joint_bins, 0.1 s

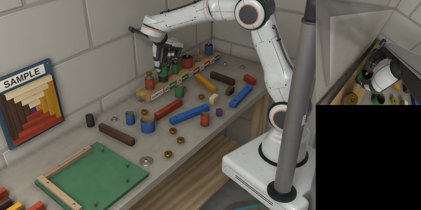R joints -20 19 93 -66 76 87, 690 75 113, 16 2 -99, 39 -92 5, 39, tips 21 34 176, 34 94 178, 9 94 177, -15 61 80, -31 60 72. Torso joints 410. Base. Camera -517 894 832, 71 -46 -54, -57 -82 -5

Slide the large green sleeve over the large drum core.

128 128 129 128 128 128 45 128 128 128 128 128 128 128 128 128 128 128 128 128 128 128 128 128 128 128
